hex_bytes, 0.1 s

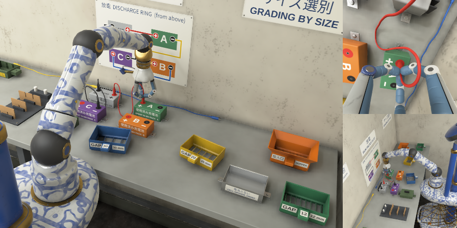R -77 765 1320, 1 100 1, 64 -1 77, 2, tips 0 -7 132, 8 5 133, -8 6 133. Base. Camera 1690, 3 54 84, 100 -6 0

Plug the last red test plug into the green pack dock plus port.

8007FD821800800800D82800800800800800800800800800800800800
